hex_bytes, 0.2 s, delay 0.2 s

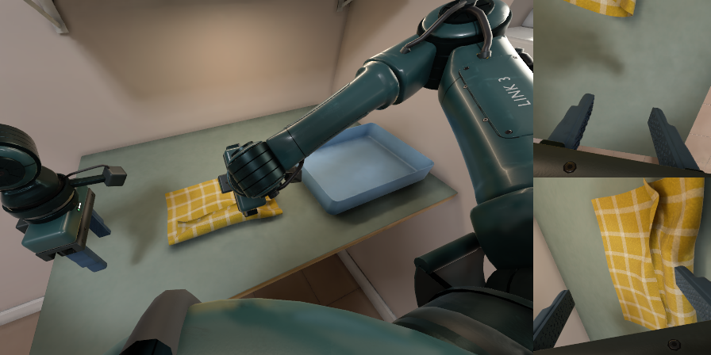R -66 353 339, -25 76 60, 28 65 -70, 110. L -300 362 189, 0 100 0, 38 0 -93, 60. Base. Camera 460, 0 70 71, 100 0 0

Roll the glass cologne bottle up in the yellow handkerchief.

7838087EE9B080F81700980080080080080080074A800800800
